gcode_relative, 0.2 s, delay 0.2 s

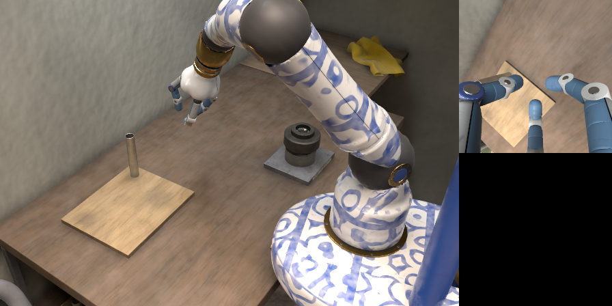R 504 -156 181, 38 -15 -91, -91 11 -40, 31, tips 0 -26 145, 20 11 145, -19 11 145. Base. Camera 68 760 817, 27 -75 -60, -94 -35 1

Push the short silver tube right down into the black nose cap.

G91 G1 X41.6 Y23.5 Z-5.1 A1.1 B9.9 C11.7 S42.1
